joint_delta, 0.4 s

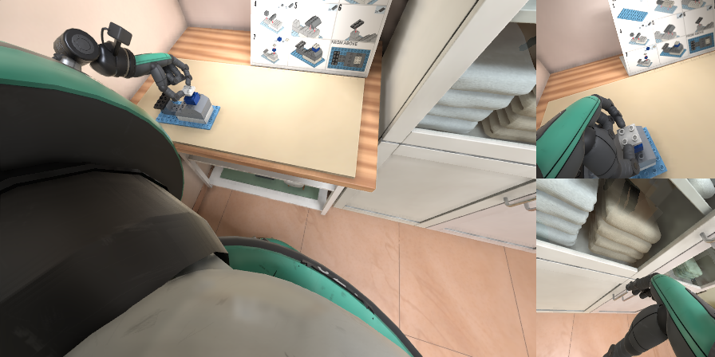R joints 97 80 -97 111 -121 58 -129, 527 -359 115, -1 0 -100, 99 -17 -1, 96, tips 15 -12 123, 21 106 124, 4 106 125, -13 107 122, -28 104 102. L joints -31 39 59 115 79 -71 9, 345 503 108, 15 -41 -90, -94 -35 0, 16, tips 17 -25 107, 18 -67 108, 6 -45 65, -10 -42 58, -21 -41 52. Torso joints 236. Base. Camera 111 39 466, 33 30 -90, 56 -82 -8

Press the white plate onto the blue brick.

Rt500500500 L499501490497493505500485t500498498i501504498m500500500r500500500l501501500 B500500500
